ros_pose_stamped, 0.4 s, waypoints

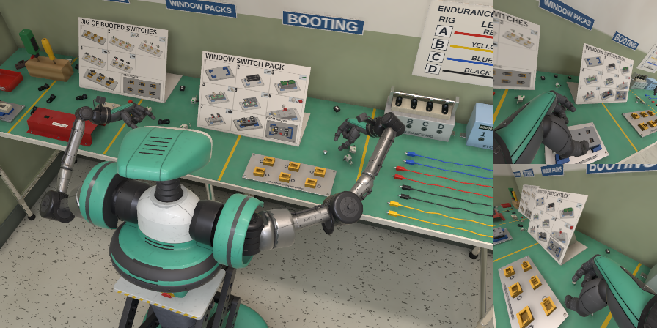R 604 -363 130, -31 48 -82, 85 53 -1, 17, tips 15 24 125, 15 69 126, 7 44 74, -10 40 66, -21 39 60. L 481 321 142, 0 -83 -56, -100 -1 0, 41, tips 15 -8 124, 15 -85 126, 6 -43 74, -10 -40 66, -21 -39 60. Base. Camera -560 -522 1338, 61 27 -75, 34 -94 -6
right_pose: {position: {x: 0.6038, y: -0.3627, z: 0.1302}, orientation: {x: -0.465, y: -0.833, z: -0.143, w: 0.264}}
right_gripper: {position: 0.0172}
right_thumb: {thumb_x: 0.0147, thumb_y: 0.0243, thumb_z: 0.1245}
right_index: {index_x: 0.0150, index_y: 0.0693, index_z: 0.1259}
right_middle: {middle_x: 0.0066, middle_y: 0.0436, middle_z: 0.0744}
right_ring: {ring_x: -0.0099, ring_y: 0.0401, ring_z: 0.0664}
right_little: {little_x: -0.0215, little_y: 0.0388, little_z: 0.0599}
left_pose: {position: {x: 0.4808, y: 0.3211, z: 0.1421}, orientation: {x: 0.627, y: -0.624, z: 0.331, w: 0.329}}
left_gripper: {position: 0.0412}
left_thumb: {thumb_x: 0.0151, thumb_y: -0.0079, thumb_z: 0.1245}
left_index: {index_x: 0.0149, index_y: -0.0852, index_z: 0.1259}
left_middle: {middle_x: 0.0062, middle_y: -0.0431, middle_z: 0.0739}
left_ring: {ring_x: -0.0097, ring_y: -0.0403, ring_z: 0.0658}
left_little: {little_x: -0.0210, little_y: -0.0389, little_z: 0.0595}
base: {forward: 0.0000, left: 0.0000, turn_left: 0.000}

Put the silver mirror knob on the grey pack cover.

right_pose: {position: {x: 0.6603, y: -0.3255, z: 0.0482}, orientation: {x: -0.465, y: -0.833, z: -0.142, w: 0.262}}
right_gripper: {position: 0.0171}
right_thumb: {thumb_x: 0.0146, thumb_y: 0.0243, thumb_z: 0.1248}
right_index: {index_x: 0.0149, index_y: 0.0696, index_z: 0.1259}
right_little: {little_x: -0.0213, little_y: 0.0388, little_z: 0.0600}
left_pose: {position: {x: 0.4808, y: 0.3211, z: 0.1420}, orientation: {x: 0.627, y: -0.624, z: 0.331, w: 0.329}}
left_gripper: {position: 0.0410}
left_thumb: {thumb_x: 0.0152, thumb_y: -0.0076, thumb_z: 0.1245}
left_index: {index_x: 0.0144, index_y: -0.0849, index_z: 0.1258}
left_middle: {middle_x: 0.0062, middle_y: -0.0431, middle_z: 0.0740}
left_ring: {ring_x: -0.0097, ring_y: -0.0401, ring_z: 0.0653}
left_little: {little_x: -0.0212, little_y: -0.0390, little_z: 0.0594}
